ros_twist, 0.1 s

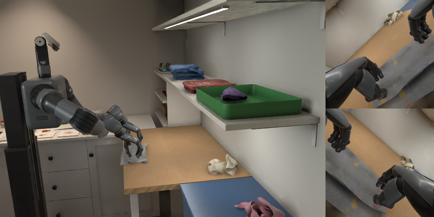R 480 -87 867, 0 0 -100, 100 -1 0, 23, tips 17 28 124, 25 66 125, 6 68 125, -15 71 121. L 496 101 867, 1 1 -100, -99 15 0, 30, tips 17 -21 124, 25 -67 125, 6 -68 125, -15 -70 121. Base. Camera 427 -1634 1463, 14 97 -22, 99 -15 -4

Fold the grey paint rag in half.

right_twist: {linear: {x: -0.004, y: 0.004, z: 0.001}, angular: {x: 0.00, y: 0.00, z: 0.00}}
right_gripper: {position: 0.014}
right_thumb: {thumb_x: 0.000, thumb_y: 0.032, thumb_z: 0.000}
right_index: {index_x: -0.003, index_y: -0.038, index_z: 0.000}
right_middle: {middle_x: 0.000, middle_y: -0.034, middle_z: -0.004}
right_ring: {ring_x: 0.000, ring_y: 0.000, ring_z: 0.000}
left_twist: {linear: {x: 0.000, y: 0.000, z: 0.000}, angular: {x: 0.00, y: -0.04, z: 0.04}}
left_gripper: {position: 0.019}
left_thumb: {thumb_x: 0.000, thumb_y: 0.014, thumb_z: 0.000}
left_index: {index_x: 0.000, index_y: 0.021, index_z: 0.001}
left_middle: {middle_x: 0.000, middle_y: -0.011, middle_z: 0.001}
left_ring: {ring_x: 0.002, ring_y: 0.011, ring_z: 0.000}
cmd_vel: {linear: {x: 0.000, y: 0.000}, angular: {z: 0.00}}
